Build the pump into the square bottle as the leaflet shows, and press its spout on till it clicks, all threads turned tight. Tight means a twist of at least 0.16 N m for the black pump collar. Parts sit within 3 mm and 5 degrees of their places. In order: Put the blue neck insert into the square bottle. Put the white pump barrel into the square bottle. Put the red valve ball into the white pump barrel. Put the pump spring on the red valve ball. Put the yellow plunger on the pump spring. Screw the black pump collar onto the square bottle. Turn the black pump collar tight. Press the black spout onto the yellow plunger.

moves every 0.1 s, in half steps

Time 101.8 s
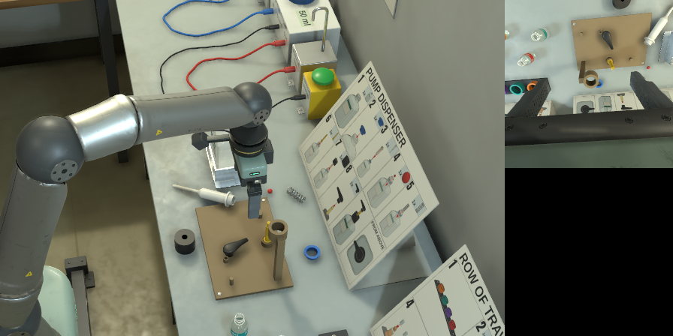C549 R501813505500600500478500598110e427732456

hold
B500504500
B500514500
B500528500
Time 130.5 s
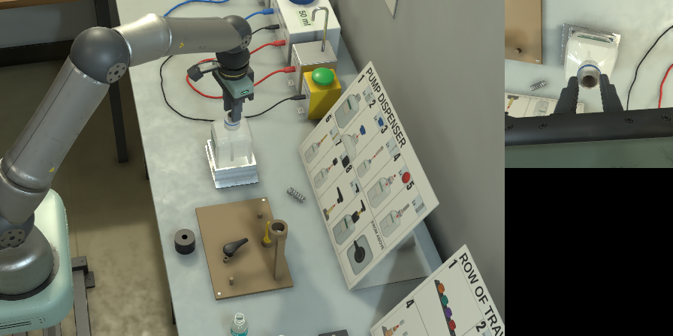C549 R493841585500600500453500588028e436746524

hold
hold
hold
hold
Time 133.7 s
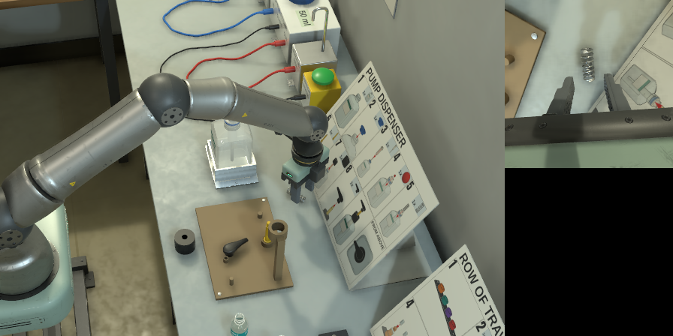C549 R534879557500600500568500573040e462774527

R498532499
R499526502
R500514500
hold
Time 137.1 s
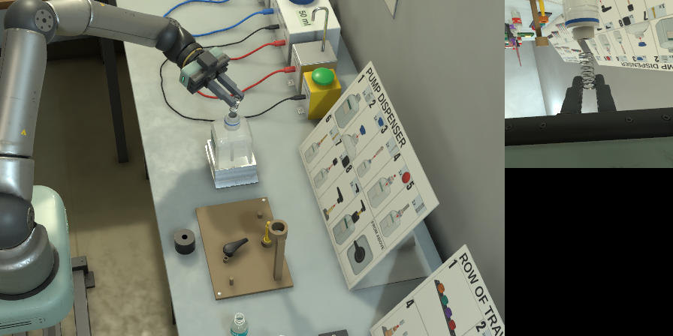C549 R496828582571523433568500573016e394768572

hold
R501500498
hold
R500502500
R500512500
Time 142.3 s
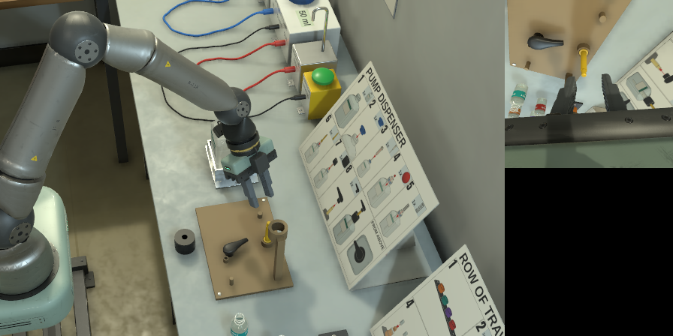C549 R510855532527592471573500569033e428743530

R509532471519502518500
R503526486513502511500
R501516496507500505500
hold
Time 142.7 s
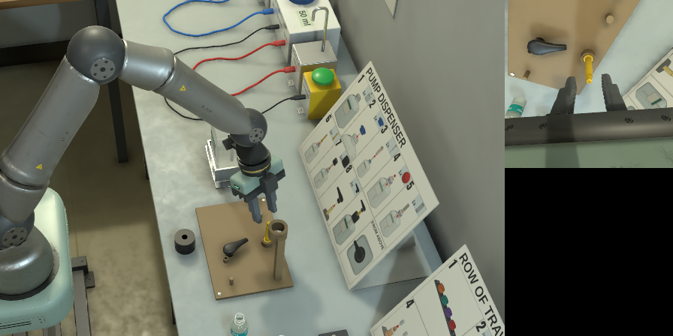C549 R512861528518596481573500568033e435745523

hold
hold
R501516496
R505532493
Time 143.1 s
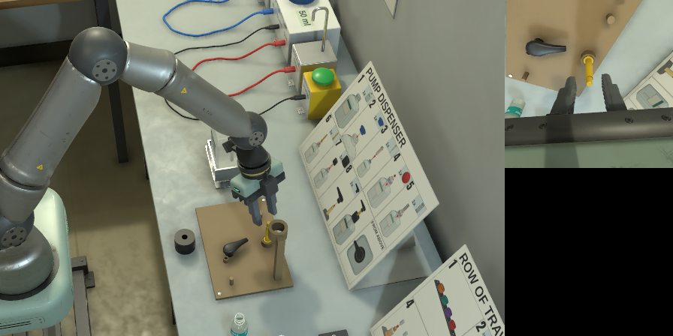C549 R512864527518596481573500568033e435745523

R507536492501500503500
R507534494
R505530493
R502524494
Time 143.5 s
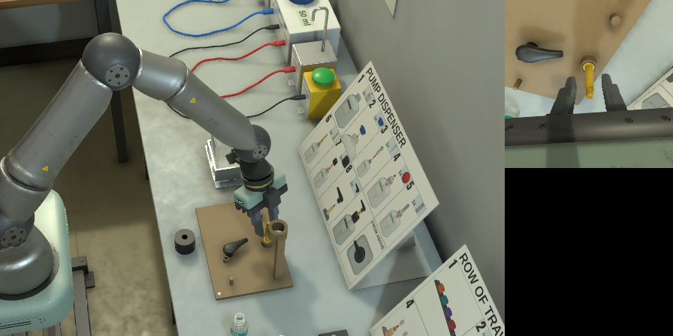C549 R513871526517597481573500568033e440749524

R501514496
hold
R500500500
R500498500500500500466
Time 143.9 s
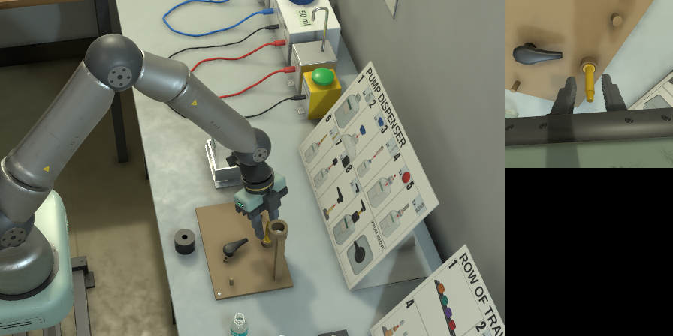C549 R513872525517597481573500568033e441750525

hold
R500500500
hold
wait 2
R500478500
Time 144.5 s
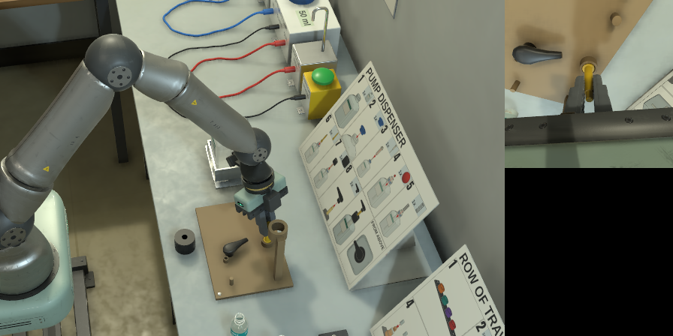C549 R513872525517597481573500568010e441750525

R499454504
R495434513
R491426529
R485426546
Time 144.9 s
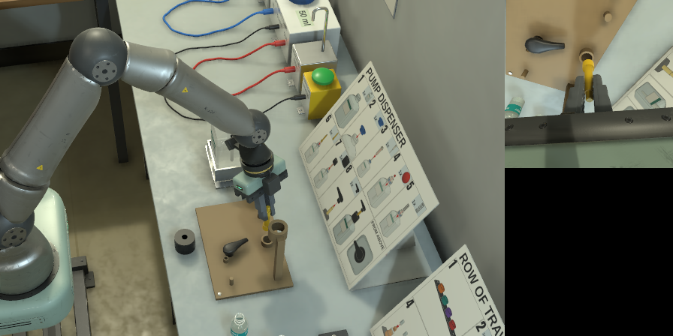C549 R512858529517597482573500568010e434744522

R479432561
R476442570
R476450576
R474456580
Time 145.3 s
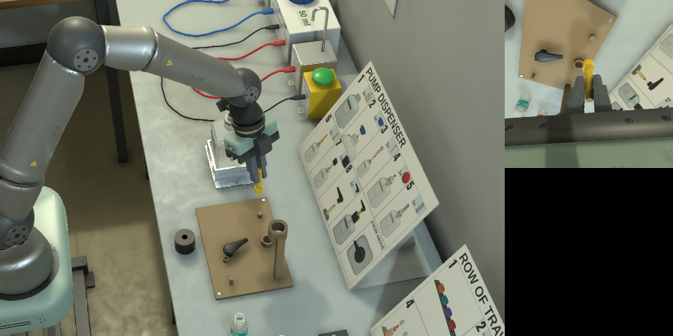C549 R507845544517597481573500568010e426740525

R472458581
R472460581
R472460581
R473462582
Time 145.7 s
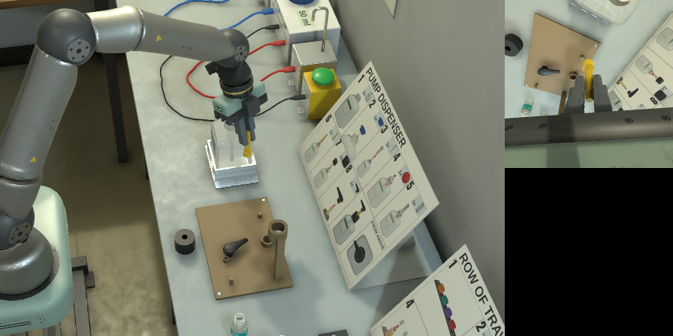C549 R501835562517597481573500568010e421740529

R473462582
R473466577
R475472572
R481482557
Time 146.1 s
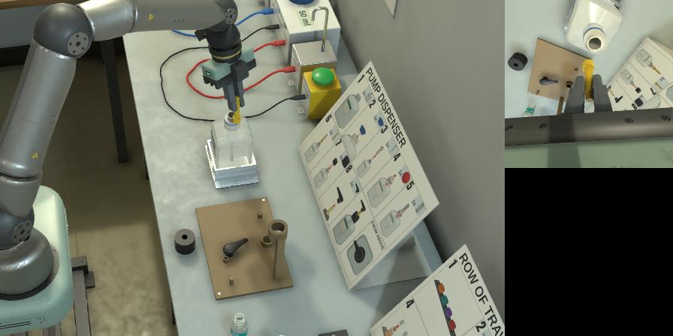C549 R495828579517597481573500568010e419742535

R487492540
R493498519
R498500506
hold
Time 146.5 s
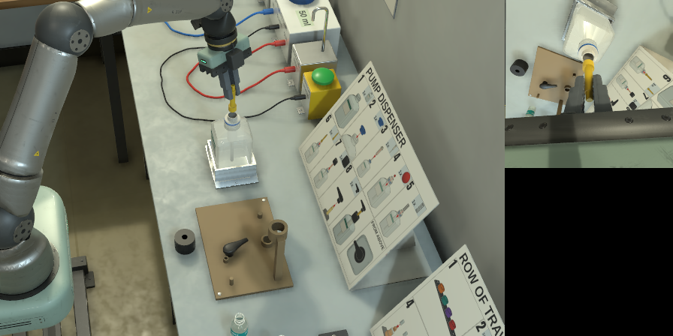C549 R493827585517597481573500568010e419743537

hold
R500512500499500497500
R500522500
R500522500
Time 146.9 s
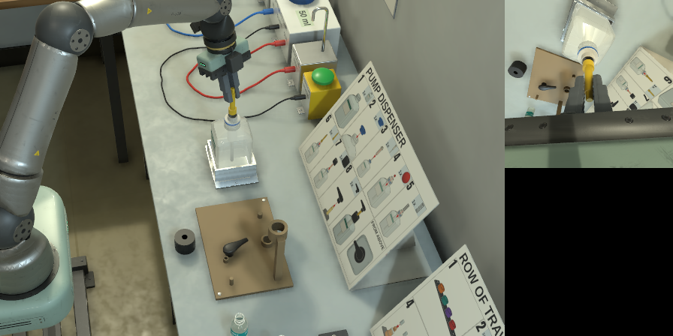C549 R493830585518596481573500568010e419743538

R501520498
R501522498
R500526500
R500528500
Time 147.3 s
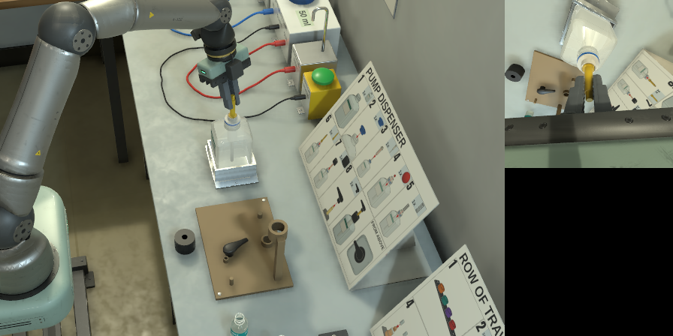C549 R493835585518596481573500568010e420744539

R500526500
R500516500
hold
hold
